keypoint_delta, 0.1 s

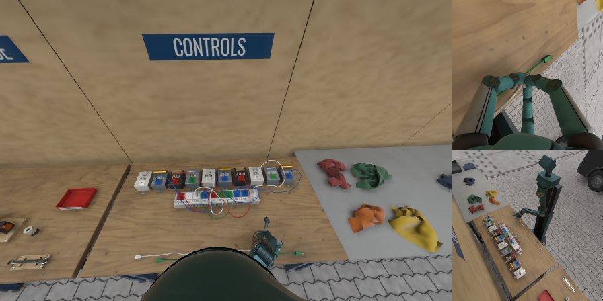R 236 818 167, 64 77 2, 49 -39 -78, 5, tips 0 -14 151, 1 1 150, -14 8 151. Base. Camera 876, 0 72 70, 100 0 0

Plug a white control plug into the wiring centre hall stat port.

R485479508501500495499502505t500511495i488493492m513493493 B500500500
